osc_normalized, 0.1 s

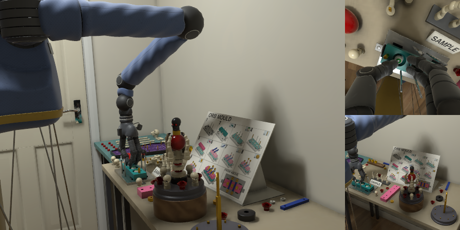R 464 122 61, 1 -4 -100, 36 -93 4, 20, tips 0 -22 177, 15 20 178, -15 20 178. Base. Camera 50 -1443 505, 37 92 -15, 92 -38 -5

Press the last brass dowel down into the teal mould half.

[0.002, -0.002, 0.002, 0.000, 0.000, 0.000, 0.74, 0.000, 0.000, 0.000, 0.000, 0.000, 0.000, 0.000, 0.000, 0.000, 0.000, 0.000, 0.000]
